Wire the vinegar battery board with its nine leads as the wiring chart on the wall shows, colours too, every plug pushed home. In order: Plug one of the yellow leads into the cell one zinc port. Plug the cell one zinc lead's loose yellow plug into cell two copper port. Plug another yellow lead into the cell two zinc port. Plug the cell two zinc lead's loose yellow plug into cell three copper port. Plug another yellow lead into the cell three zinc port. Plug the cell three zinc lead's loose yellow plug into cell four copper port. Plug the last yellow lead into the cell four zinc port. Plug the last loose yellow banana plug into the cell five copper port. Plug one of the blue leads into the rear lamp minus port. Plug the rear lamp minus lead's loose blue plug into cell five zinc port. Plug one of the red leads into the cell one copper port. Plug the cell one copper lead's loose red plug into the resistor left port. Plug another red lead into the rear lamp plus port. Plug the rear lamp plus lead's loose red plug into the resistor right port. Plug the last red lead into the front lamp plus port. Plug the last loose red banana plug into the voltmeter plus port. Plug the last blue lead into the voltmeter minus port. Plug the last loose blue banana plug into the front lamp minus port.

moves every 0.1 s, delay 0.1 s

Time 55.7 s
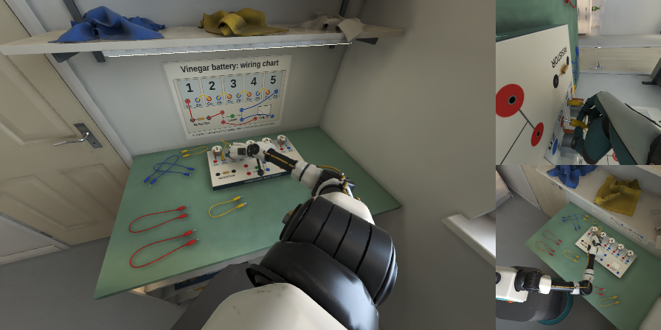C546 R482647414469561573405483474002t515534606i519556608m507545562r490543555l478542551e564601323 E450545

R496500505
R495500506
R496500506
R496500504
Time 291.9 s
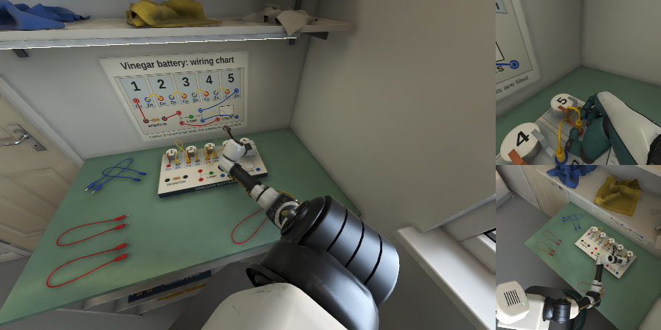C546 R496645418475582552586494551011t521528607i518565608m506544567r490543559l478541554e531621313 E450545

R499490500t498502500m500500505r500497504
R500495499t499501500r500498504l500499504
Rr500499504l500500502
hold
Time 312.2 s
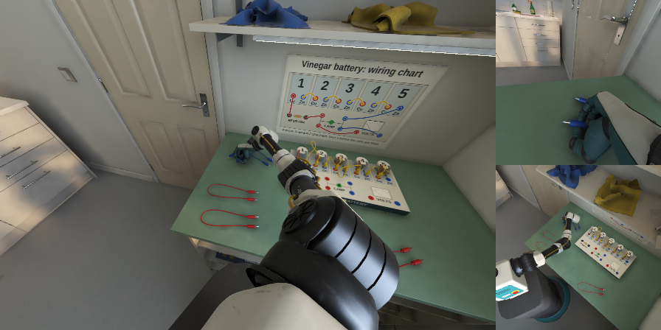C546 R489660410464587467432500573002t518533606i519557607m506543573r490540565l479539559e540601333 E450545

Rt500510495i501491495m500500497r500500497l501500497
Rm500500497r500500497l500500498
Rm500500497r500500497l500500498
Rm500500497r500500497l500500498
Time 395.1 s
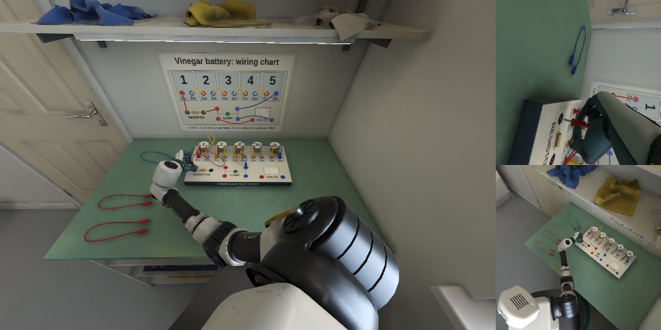C546 R439641387555562556428500569002t518534606i518557608m507545563r490543556l478542551e486623290 E450545

R497497491503500503500
R496499489504500504500
R496500491504500503500
R497500494
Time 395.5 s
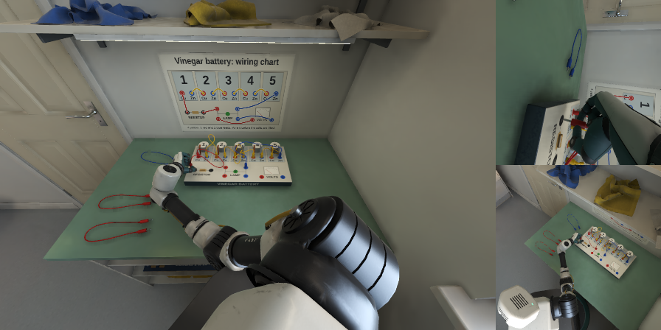C546 R438641384552562559428494569002t518534606i518557608m507545563r490543556l478542551e487624287 E450545

hold
hold
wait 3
R502499500
R504499501
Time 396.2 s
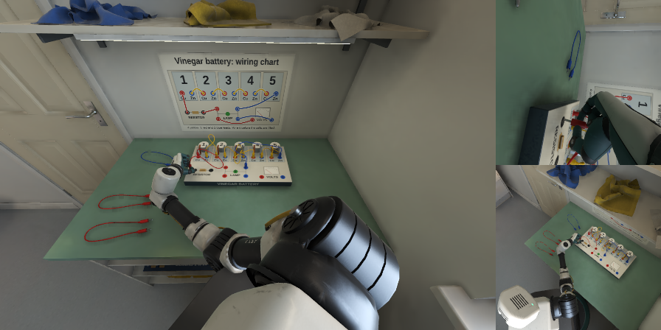C546 R438642384552561560428493569002t518534606i518557608m507545563r490543556l478542551e487624286 E450545

R505500501
R505500501
R504500502
R502500503
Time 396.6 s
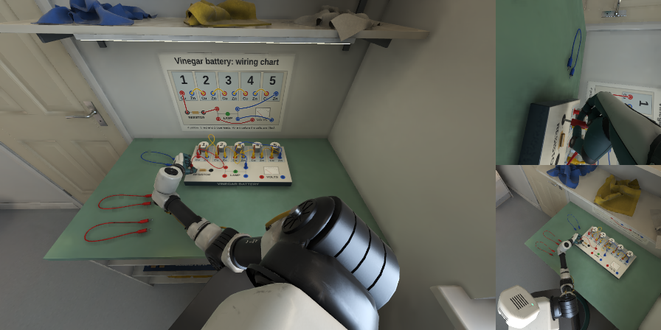C546 R439642385552561560428493569002t518534606i518557608m507545563r490543556l478542551e489625286 E450545

R501500504
R501500504
R502500504
R502500503
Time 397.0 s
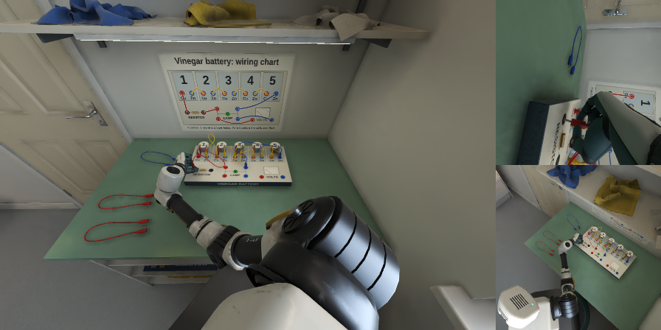C546 R440643387552561560428493569002t518534606i518557608m507545563r490543556l478542551e489625288 E450545

R502500503
R502500503
R502500503500500501500
R501500503
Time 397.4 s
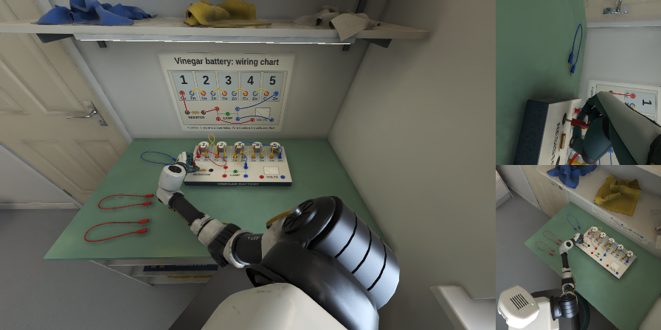C546 R441644389552561560428493569002t518534606i518557608m507545563r490543556l478542551e490625289 E450545

R501500502
R500500500
R499500497
R498499495
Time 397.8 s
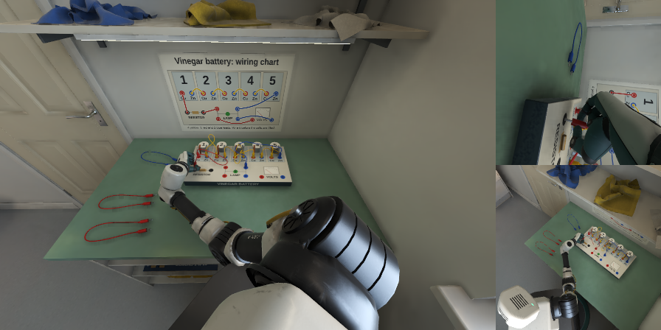C546 R441645390551562560428493569002t518534606i518557608m507545563r490543556l478542551e490624290 E450545

R498498495
R498499495t502509496i502490495
R497500494t502511495i502489494
R497500494t502512494i503487493
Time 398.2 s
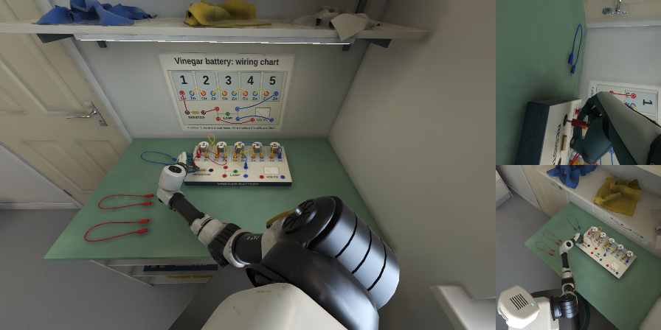C546 R440645388551562560428493569001t518535606i518557608m507545563r490543556l478542551e489625289 E450545

Rt502514493i503486492
Rt502515492i504485491
Rt502516492i503485491
hold
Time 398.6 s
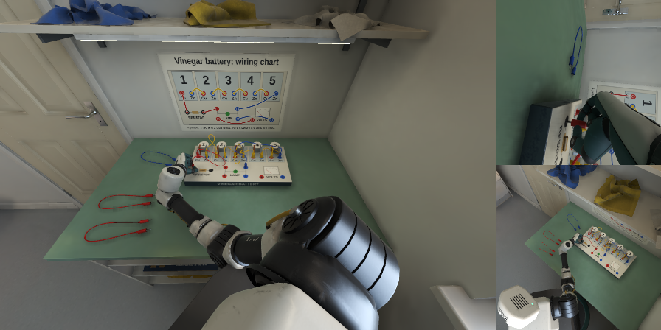C546 R439645387551562560428493569001t518535606i518556608m507545563r490543556l478542551e489625288 E450545

R500499498t502518490i504482489
R500501498t503523485i505478484
R500504498i505478483
R500506498
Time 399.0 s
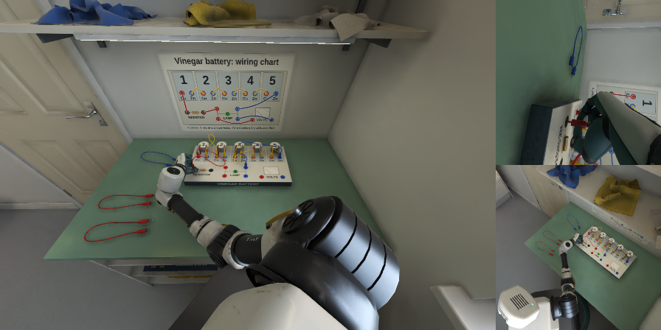C546 R439645387551562560428493569000t517535606i519556608m507545563r490543556l478542551e489625288 E450545

R500506498t504523484i505478483
R500507497
R500509497
R500511497
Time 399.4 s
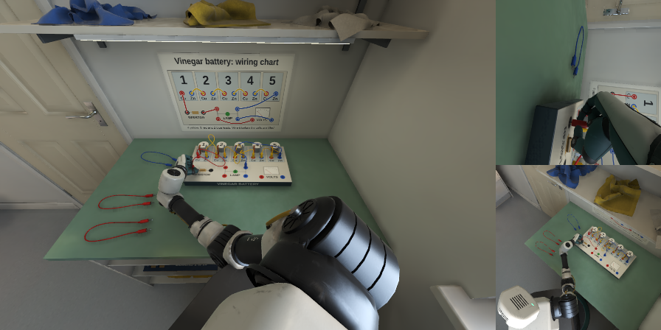C546 R439647387551561560428492569000t516536606i519556608m507545563r490543556l478542551e489625289 E450545

R500512497
R500510497
R500510497499500499500
hold
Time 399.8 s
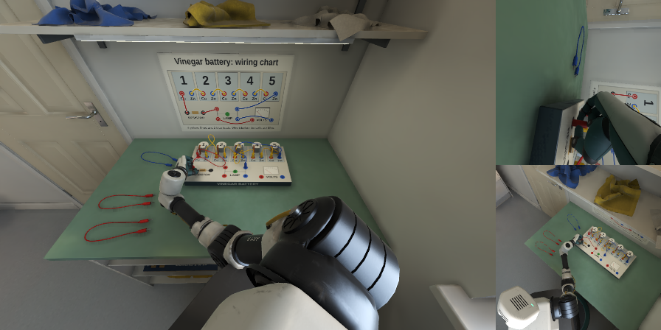C546 R439648388551561560428491569000t515536606i519557608m507545563r490543556l478542551e489625289 E450545

hold
R500504497t505522485i505478484
R500499497t505516490i504484489m500499503r500499502l500499501
R500498497t503504499i501498497m500498507r500499503l501499503
Rt502494502i499508500m500499507r500498508l501497506
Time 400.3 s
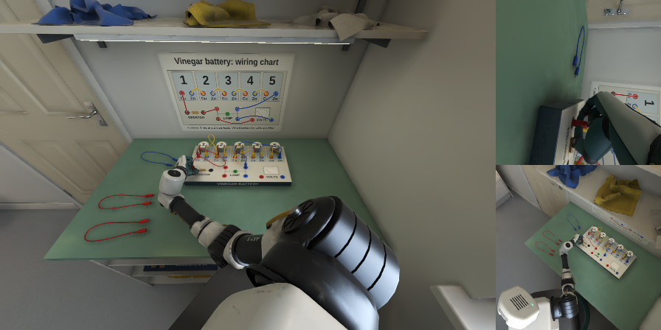C546 R439648387551562560428492569000t516536606i519556608m507545563r490542556l478542551e489625288 E450545

R499498497t501492502i499509500r500499505l501498507
R499496497t501491501i499509500m499500504
R497490496500499500500t500496499i499504500m499500505r500500502l500500502
R496485493498498501500t500500499i500501500m500500504l500500501
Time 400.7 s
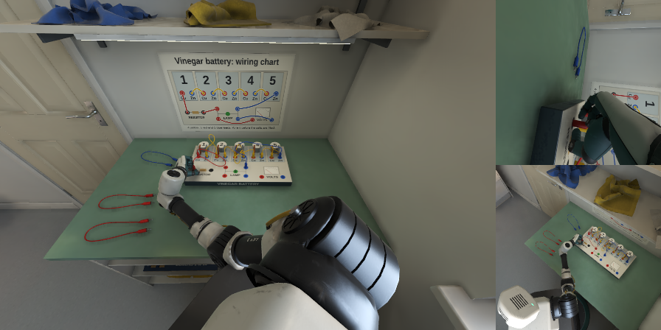C546 R439648386552562560428493569012t517528608i518566608m506543571r490541563l479539558e489625288 E450545

R499471489495499504500i500499500r500500502
R505457486491499507500r500500502
R520453491487498511500i500499500
R535459497484497512500
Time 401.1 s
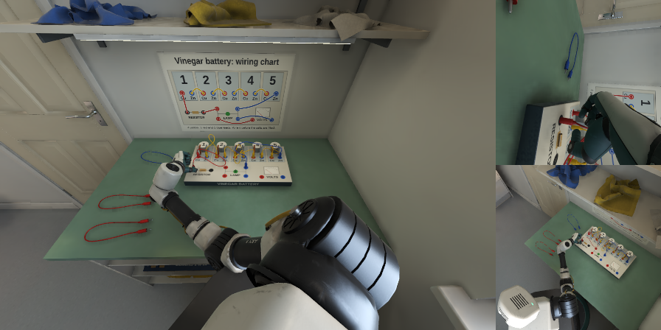C546 R439638383547568556427494568012t517528607i517567608m506543574r490541565l479539559e488625286 E450545

R544471499483492508500
R544480497484486503500
R543489492485480497500
R542494487485476491500
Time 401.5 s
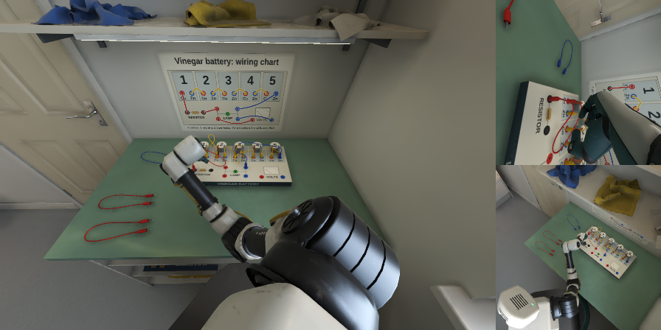C546 R454626381532584543420500560012t517528607i517566608m506543574r490541566l479539559e501626297 E450545

R541499483486473486500
R541502482487471483500
R540506482486470482500
R539510482485471482500
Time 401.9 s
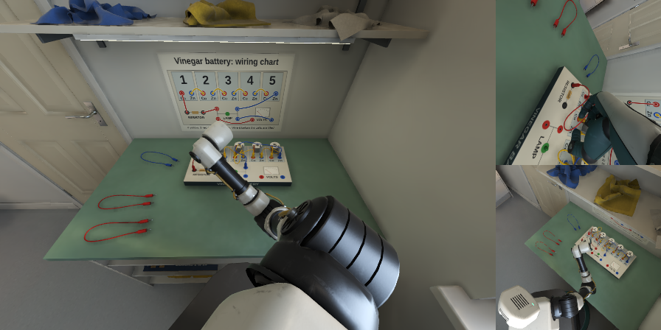C546 R471625375532586539406524524012t517528607i517566608m506543574r490541566l479539559e525623311 E450545

R538513481484472483500
R537517480481473484500
R537521478478474487500
R538524477475476489500
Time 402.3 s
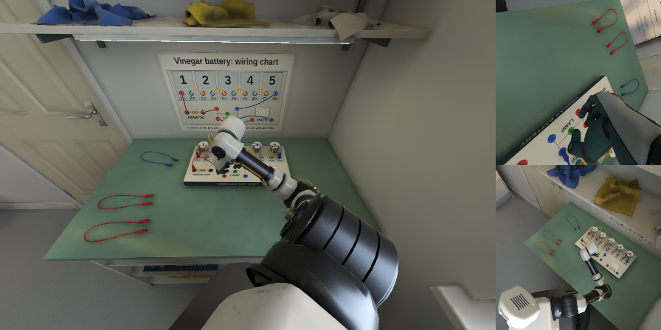C546 R487631367538586534415548476012t517528607i517566608m506543574r490541566l479539559e547612321 E450545

R539525475472478492500
R539525474469481495500
R535525477470486501500
R529524481473491506500
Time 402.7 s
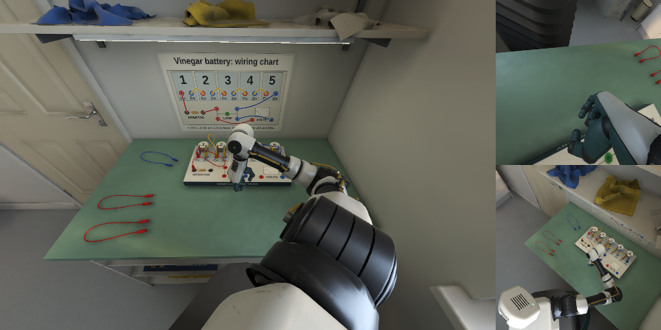C546 R504641356541590514437539433012t517528607i517566608m506543574r490541566l479539559e562599325 E450545

R521520489480497508500
R511514495489501507500
R504507498495502504500
R501502499
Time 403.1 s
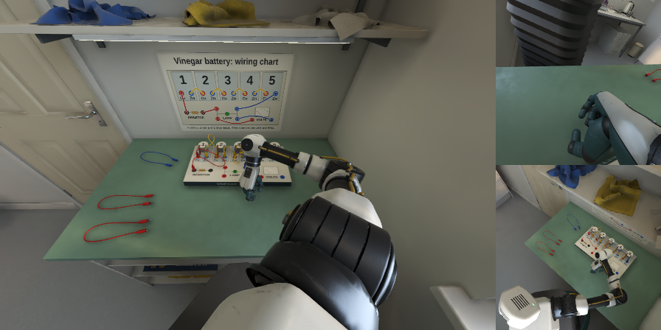C546 R512650349532594490441512420012t517528607i517566608m506543574r490541566l479539559e568593325 E450545

hold
hold
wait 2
R499499500
R498499499
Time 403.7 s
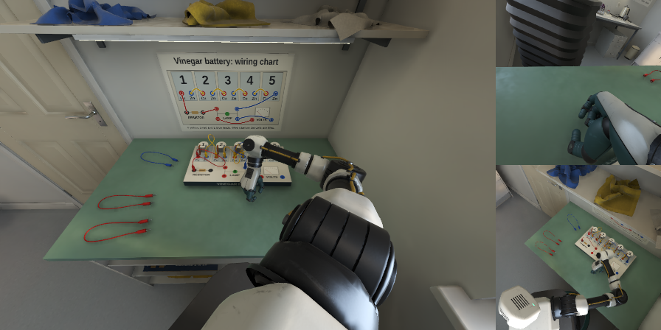C546 R513651349531594488440510421012t517528607i517566608m506543574r490541566l479539559e569593325 E450545

hold
R499499499
hold
hold
B501501504
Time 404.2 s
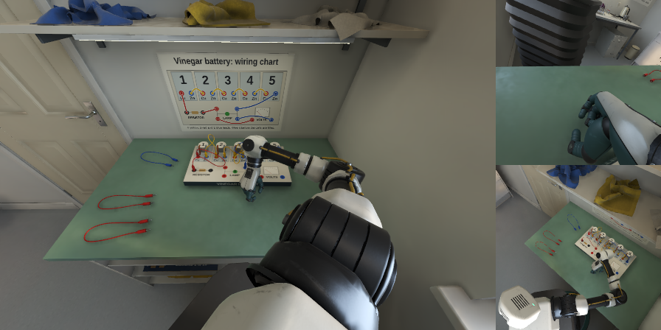C546 R513651349531594488440510421012t517528607i517566608m506543574r490541566l479539559e568593325 E450545

B504503516
B508505532
B512508547
B516510559
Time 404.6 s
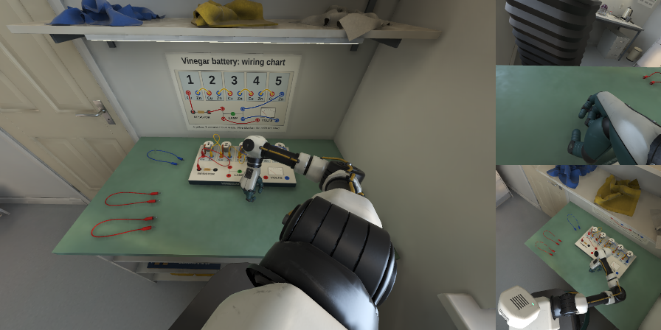C546 R512651350530595488440510421012t517528607i517566608m506543574r490541566l479539559e567593325 E449545

B518512567
B518512569
B517512567
B515511560
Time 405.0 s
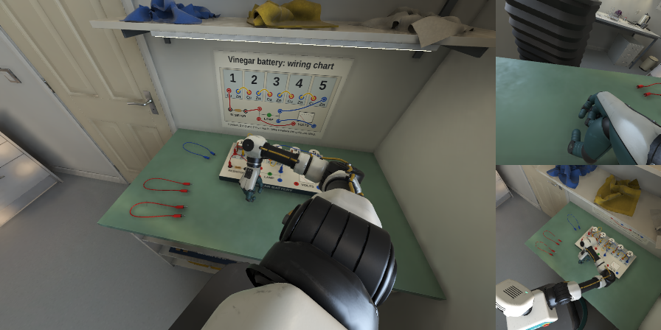C546 R512651349531594488440510421012t517528607i517566608m506543574r490541566l479539559e568593324 E450545

B512509547
B509506534
B504503517
B502501510
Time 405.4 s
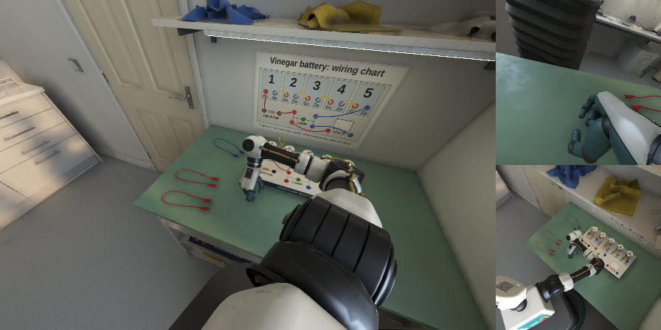C546 R513651349531594488440510421012t517528607i517566608m506543574r490541566l479539559e569593325 E450545

B505500517
B511501534
B515503550
B518504561
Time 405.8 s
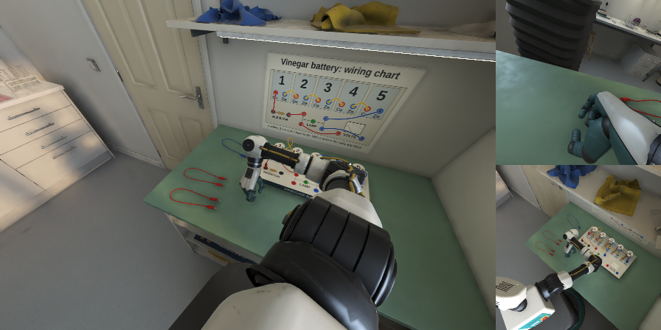C546 R512651350530595488440510421012t517528607i517566608m506543574r490541566l479539559e566593326 E449545

B521504568
B521504569
B520505566
B518504559
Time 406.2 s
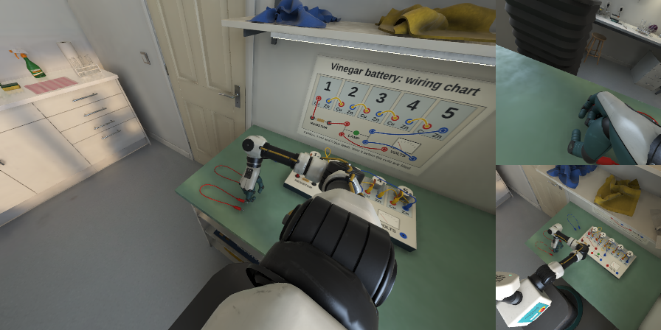C546 R512651349531594488440510421012t517528607i517566608m506543574r490541566l479539559e569593324 E450545

B514503548
B510502533
B505501516
hold
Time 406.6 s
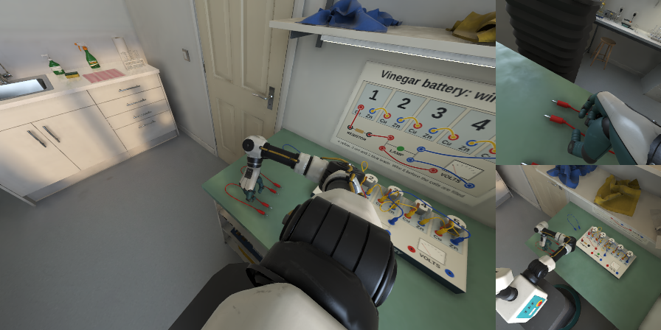C546 R513652349531594488440510421012t517528607i517566608m506543574r490541566l479539559e569593324 E450545

hold
hold
hold
hold
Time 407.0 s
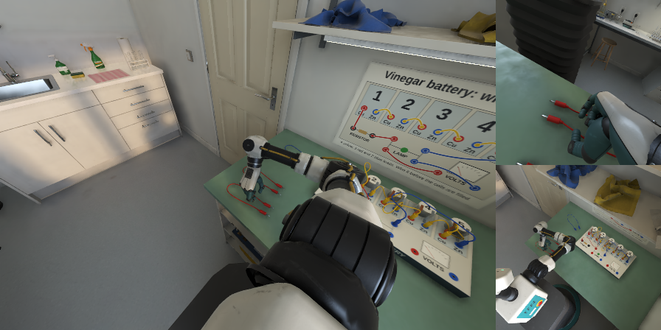C546 R513651350531594488440510421012t517528607i517566608m506543574r490541566l479539559e568593325 E450545

E496500
E477500
E448500
E422500
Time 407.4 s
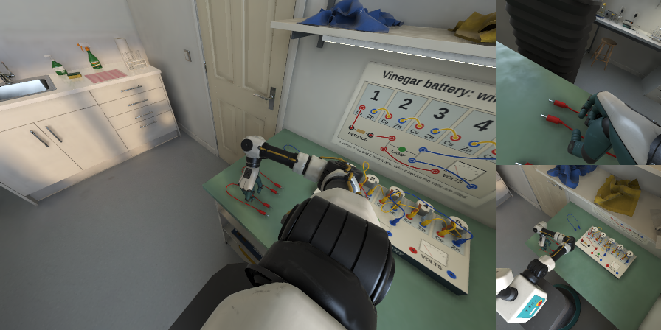C546 R510651350531594489441510420012t517528607i517566608m506543574r490541566l479539559e566593326 E448545

E413500
E427500
hold
hold
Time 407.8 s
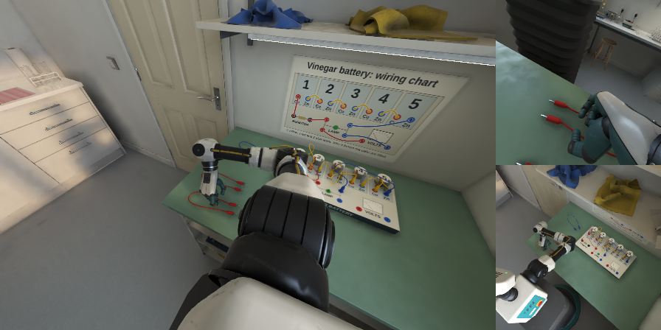C546 R470652346533594500471510405012t517528607i517566608m506543574r490541566l479539559e531594342 E429545

hold
hold
hold
hold
hold
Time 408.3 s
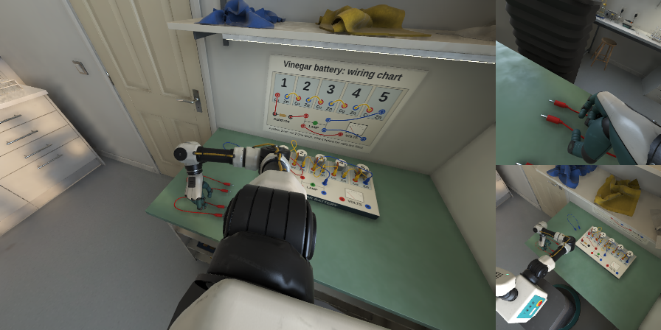C545 R462652344533594502478510403012t517528607i517566608m506543574r490541566l479539559e523594344 E425545

R504489495497498500500
R508481492493497499500
R509487491493497499500
R508498491494498500500
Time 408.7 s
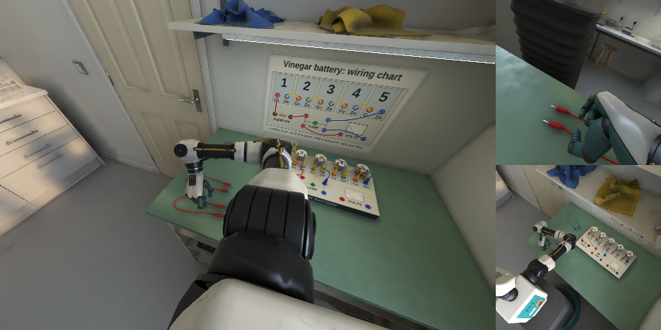C545 R464647342534594497480504402012t517528607i517566608m506543574r490541566l479539559e524589346 E425545

R505502494
hold
hold
hold
R503500500500499498500
